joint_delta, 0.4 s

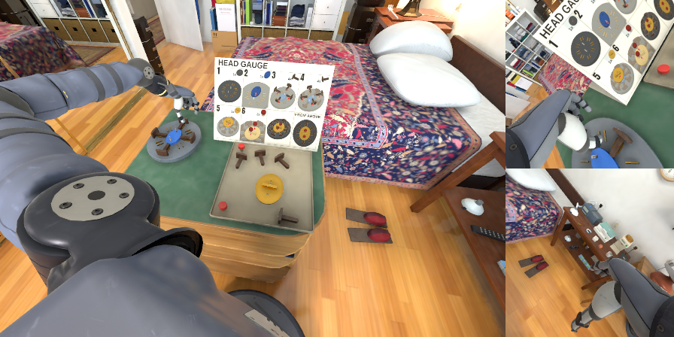R joints 113 43 -93 108 -107 103 -83, 539 -211 294, -1 0 -100, 80 -60 0, 96, tips 15 -12 123, 21 106 124, 4 106 125, -13 107 122, -28 104 102. L joints 67 99 -79 85 104 -42 -16, 440 640 107, 0 1 -100, -100 -5 0, 33, tips 15 -14 124, 15 -79 126, 7 -43 74, -10 -41 65, -22 -39 58. Torso joints 596. Base. Camera 109 49 553, 49 41 -77, 64 -77 0

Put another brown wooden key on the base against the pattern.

L517506488581654424200499t500500500i500500500m500500500r500500500l501500501 B500500500
